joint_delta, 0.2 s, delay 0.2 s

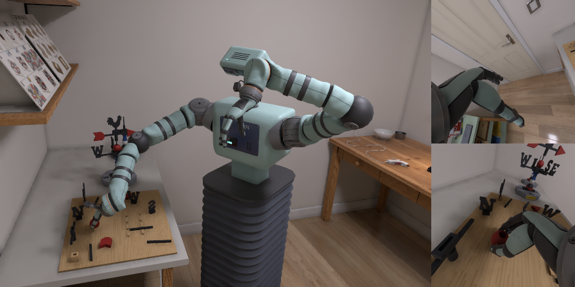R joints 69 36 -87 56 99 -121 -132, 546 -349 46, 35 -36 -87, -70 -71 1, 30, tips 13 17 104, 17 59 105, 3 60 105. L joints 117 81 -68 116 130 -109 98, 421 201 502, 0 0 -100, -100 0 0, 81, tips 13 10 103, 18 -89 104, 3 -90 105. Torso joints 300. Base. Camera 1154 700 807, -75 -57 -34, -62 78 4

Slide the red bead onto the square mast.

R587629470678637402588485t500514497i500493498m500495499 L501500500500501499501500 B500500500
